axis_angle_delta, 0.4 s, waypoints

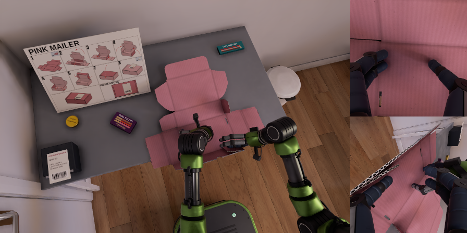R 474 -56 827, 19 77 -60, 14 59 80, 57, tips 0 -37 145, 12 36 146, -12 37 146. L 576 53 782, 43 5 -90, 0 -100 -5, 71, tips 0 44 145, 12 -43 146, -12 -45 146. Base. Camera 319 258 1770, 32 -14 -94, -28 -96 5

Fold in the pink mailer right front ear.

right position: 2.0 -2.7 -0.3; rotation: 0.92 0.34 0.20 0.3; gripper: 5.7; thumb: 0.0 0.0 0.1; index: 0.0 0.0 0.0; middle: 0.0 0.0 0.0
left position: -0.2 0.1 -1.0; rotation: 0.27 0.91 -0.30 0.8; gripper: 7.1; thumb: 0.0 0.0 0.0; index: 0.0 0.0 0.0; middle: 0.0 0.1 0.1
base: 0.0 0.0 0.0
